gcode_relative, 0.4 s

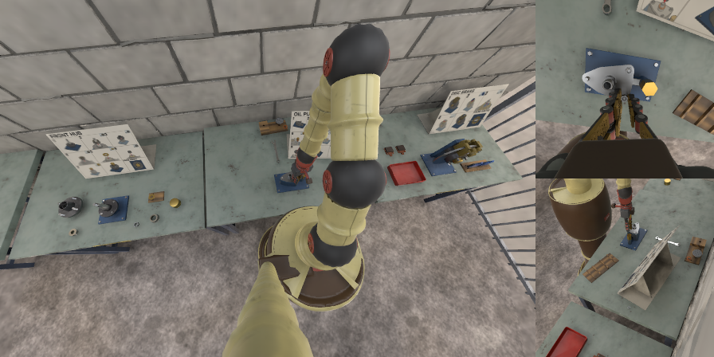R 380 -25 103, 0 -1 -100, 24 -97 0, 12. Base. Camera 35 184 1023, 37 -5 -93, -12 -99 0

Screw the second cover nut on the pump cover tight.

G91 G1 X-0.2 Y2.0 Z-0.3 A-0.1 B-0.7 C-50.1 S6.8
